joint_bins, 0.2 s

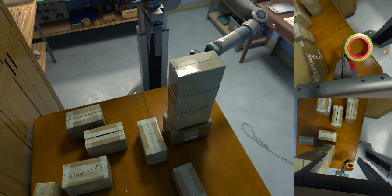R joints 112 37 -94 105 -71 94 -25, 566 -172 534, 1 1 -100, -100 -5 -1, 122. L joints 59 35 -83 106 -105 66 -43, 514 49 161, -7 -40 -91, -94 33 -7, 3. Torso joints 866. Base. Camera 1307 -360 1085, -63 12 -77, 24 97 -4

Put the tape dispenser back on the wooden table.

128 128 128 128 128 128 128 242 131 97 115 103 110 147 152 0 128 128 128 128
